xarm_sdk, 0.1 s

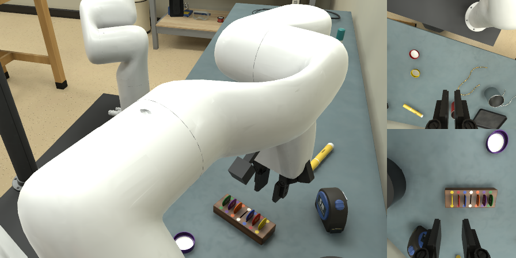R 509 -89 131, -2 -2 -100, -89 46 0, 28. L 235 252 300, 0 0 -100, -30 95 0, 7. Camera 514 -540 552, -24 78 -58, 96 28 -1
right.set_servo_cartesian([509.5, -88.7, 131.1, 179.7, -1.4, -117.1])
right.set_gripper_position(267)
left.set_servo_cartesian([235.2, 251.8, 300.3, -180.0, 0.2, -162.5])
left.set_gripper_position(69)

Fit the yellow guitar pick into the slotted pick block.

right.set_servo_cartesian([508.5, -88.3, 138.2, 179.7, -1.6, -117.0])
right.set_gripper_position(382)
left.set_servo_cartesian([235.1, 251.7, 300.3, -180.0, 0.1, -162.4])
left.set_gripper_position(82)
